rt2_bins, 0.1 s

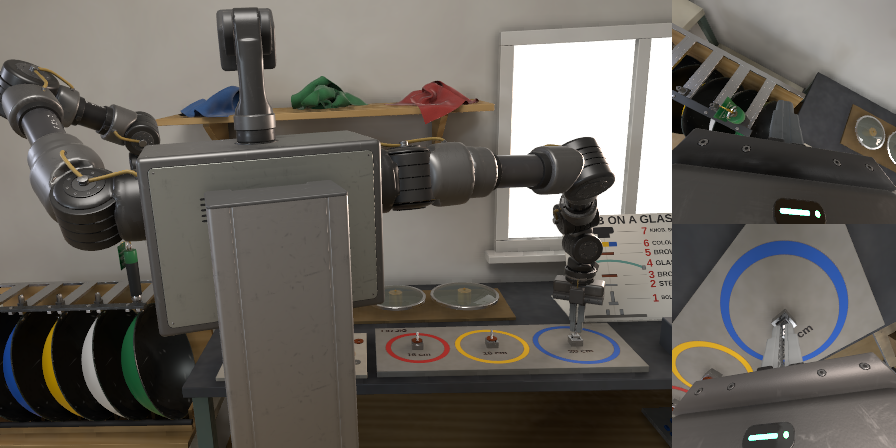R 243 -767 866, 0 0 -100, -69 -72 0, 4. L 633 200 1170, 71 0 -71, 0 -100 0, 0. Base. Camera -852 98 1497, 94 -23 -26, -25 -97 -5

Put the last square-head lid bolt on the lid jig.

0 128 128 126 128 128 128 255 128 128 128 128 128 128 254 128 128 128
